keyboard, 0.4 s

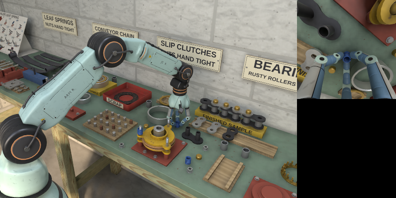R 136 681 995, 1 100 0, -86 1 52, 19, tips 0 -17 147, 16 9 147, -15 9 148. Base. Camera 707, 0 49 87, 100 0 0

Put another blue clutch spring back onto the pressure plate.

> x17 thumb 0 7 -4 index -10 -6 -6 middle 9 -5 -6
